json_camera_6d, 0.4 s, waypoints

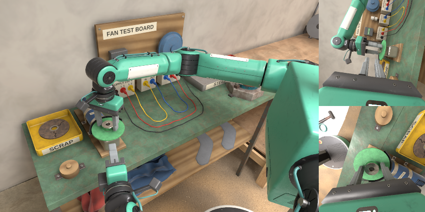R -181 65 779, -6 78 62, -94 -25 23, 52. L -133 129 638, -27 -61 75, -6 79 61, 18. Camera 656, 6 -79 -61
{"right": {"position": [-0.181, 0.065, 0.779], "rotation": [-0.338, 0.566, -0.752, -0.939, -0.253, 0.232], "gripper": 0.052}, "left": {"position": [-0.133, 0.129, 0.638], "rotation": [0.961, -0.118, 0.250, -0.063, 0.787, 0.614], "gripper": 0.018}}

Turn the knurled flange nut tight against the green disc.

{"right": {"position": [-0.180, 0.065, 0.779], "rotation": [0.468, 0.570, -0.675, -0.881, 0.249, -0.402], "gripper": 0.052}, "left": {"position": [-0.133, 0.129, 0.638], "rotation": [0.961, -0.118, 0.251, -0.063, 0.788, 0.612], "gripper": 0.018}}
